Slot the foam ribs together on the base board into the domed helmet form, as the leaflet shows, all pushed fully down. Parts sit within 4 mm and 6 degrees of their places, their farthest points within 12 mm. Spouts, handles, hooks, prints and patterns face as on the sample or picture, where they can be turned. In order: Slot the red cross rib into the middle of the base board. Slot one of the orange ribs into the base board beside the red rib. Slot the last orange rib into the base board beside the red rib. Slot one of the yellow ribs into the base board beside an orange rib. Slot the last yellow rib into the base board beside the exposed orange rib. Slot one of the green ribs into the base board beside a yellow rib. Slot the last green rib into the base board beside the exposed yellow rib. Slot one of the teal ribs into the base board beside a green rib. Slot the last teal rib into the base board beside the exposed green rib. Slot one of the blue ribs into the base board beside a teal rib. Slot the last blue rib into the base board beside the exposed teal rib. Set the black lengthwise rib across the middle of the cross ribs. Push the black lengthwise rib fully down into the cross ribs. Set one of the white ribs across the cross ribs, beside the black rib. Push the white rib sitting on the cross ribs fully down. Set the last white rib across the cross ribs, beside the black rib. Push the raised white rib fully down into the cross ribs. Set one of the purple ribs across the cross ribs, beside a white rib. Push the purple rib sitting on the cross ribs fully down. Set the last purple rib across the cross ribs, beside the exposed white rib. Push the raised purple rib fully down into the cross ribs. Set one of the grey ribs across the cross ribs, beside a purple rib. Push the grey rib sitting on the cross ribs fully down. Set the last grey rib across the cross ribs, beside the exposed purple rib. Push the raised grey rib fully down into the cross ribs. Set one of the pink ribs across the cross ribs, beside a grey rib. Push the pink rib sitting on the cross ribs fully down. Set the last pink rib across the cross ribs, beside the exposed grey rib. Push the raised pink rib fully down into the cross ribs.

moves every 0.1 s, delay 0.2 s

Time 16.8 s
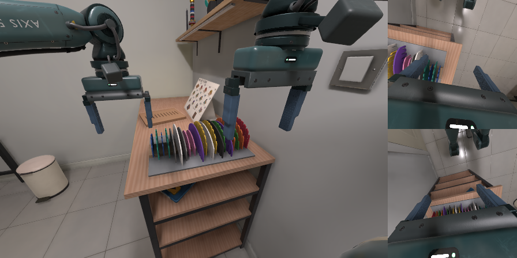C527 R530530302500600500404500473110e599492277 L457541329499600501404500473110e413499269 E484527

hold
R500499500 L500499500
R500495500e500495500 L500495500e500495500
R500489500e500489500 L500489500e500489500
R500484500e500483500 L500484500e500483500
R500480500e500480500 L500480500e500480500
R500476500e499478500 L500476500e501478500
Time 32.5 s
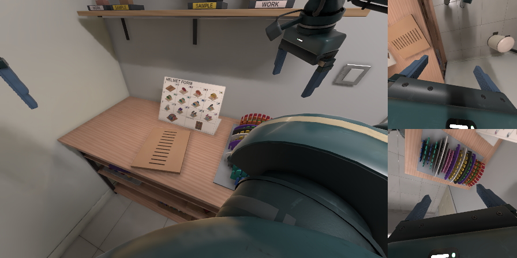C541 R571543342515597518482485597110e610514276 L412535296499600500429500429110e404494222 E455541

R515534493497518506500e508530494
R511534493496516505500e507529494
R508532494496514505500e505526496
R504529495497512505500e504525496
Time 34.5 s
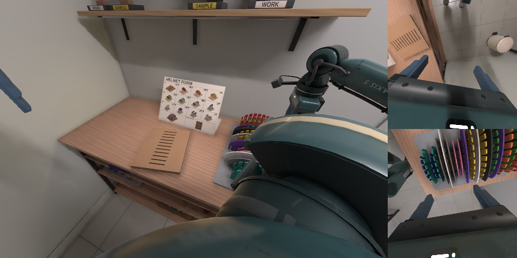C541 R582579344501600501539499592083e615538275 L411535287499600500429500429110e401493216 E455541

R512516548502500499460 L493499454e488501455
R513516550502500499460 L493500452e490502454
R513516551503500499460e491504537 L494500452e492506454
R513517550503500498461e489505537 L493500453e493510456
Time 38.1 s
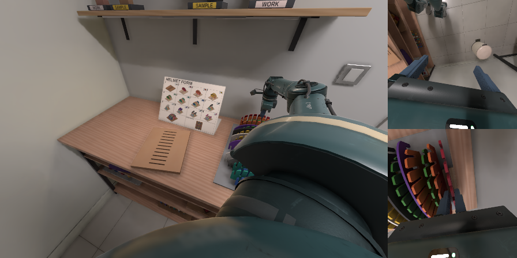C541 R598619412503600509539491592012e582548335 L400535212499600500429499429110e399516146 E455541

R500500500500500500488
hold
R500500500
hold
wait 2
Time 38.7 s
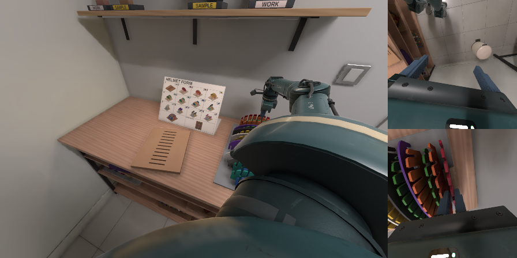C541 R598619412503600509539491592008e582547335 L400535212499600500429499429110e399516146 E455541

R501500501501500500500
hold
hold
hold
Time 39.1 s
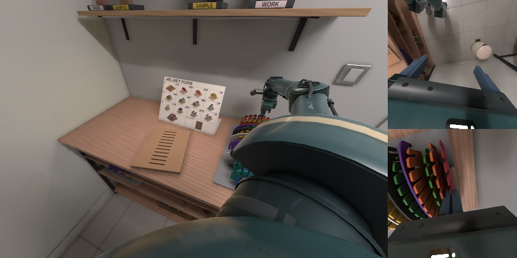C541 R598619412503600508539491592003e582547335 L400535212499600500429500429110e399516146 E455541

R500492502
R500483502
R498473501
R496465502
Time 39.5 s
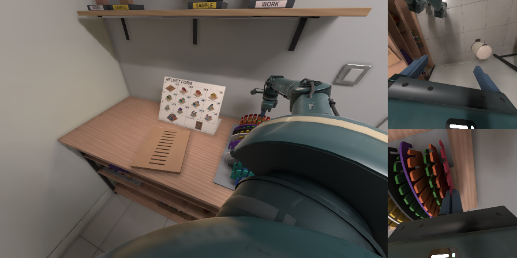C541 R598614412503600509539491592003e583546335 L400535212499600500429499429110e399516146 E455541

R491456503
R486451504499500501500
R479452501
R471457495
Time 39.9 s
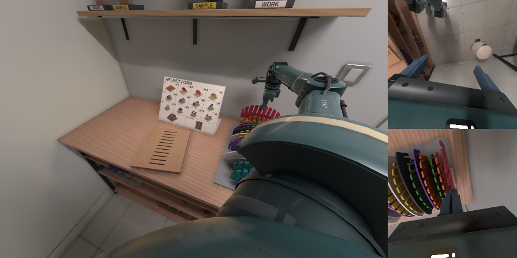C541 R594597413503600510539490592003e585543333 L400535212499600500429499429110e399516146 E455541

R463470484499499501500
R456485474499497502500
R452496468499496502500
R451501467498496502500
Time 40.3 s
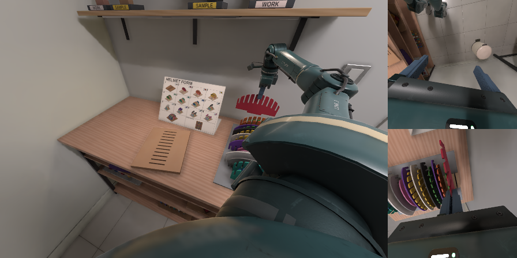C541 R580584407502600509537491593003e591541328 L400535212499600500429499429110e399516146 E455541

R451502468498496502500
R449502469498496503500e505503495 Le500500499
R449501471498497503500
R446501472498496503500
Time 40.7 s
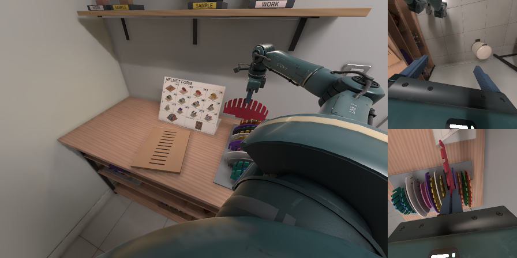C541 R560584394500600508532492595003e596541323 L400535212499600500429499429110e399516146 E455541

R446502474498496502500
R446501478498496502500
R444501480498496502500
R444501482498496502500
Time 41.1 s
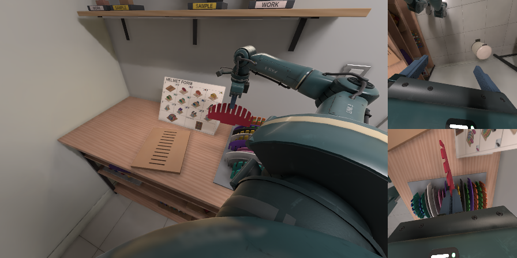C541 R537584382496600506527495596003e593541326 L400535212499600500429499429110e399516146 E455541

R444500484499497502500
R443500485499497502500
R444500486499496502500
R444500486499496502500
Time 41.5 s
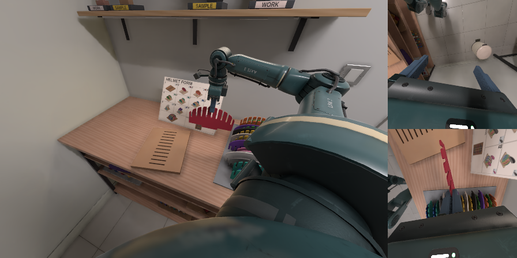C541 R514584375494600504522497598003e582541335 L400535212499600500429499429110e399516146 E455541

R445501487499496502500e463497519 Le500500500
R445503488499497502500
R446510494500498502500
R448519500500498501500
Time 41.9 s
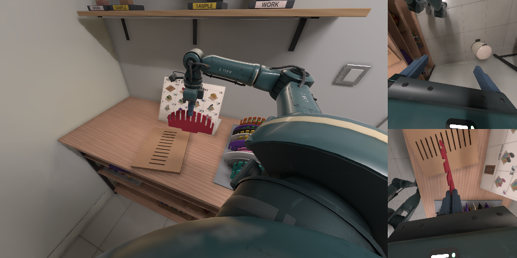C541 R487585369491600502516500599003e566541344 L400535212499600500429499429110e399516146 E455541

R453528509
R458533514
R466534515
R473531513
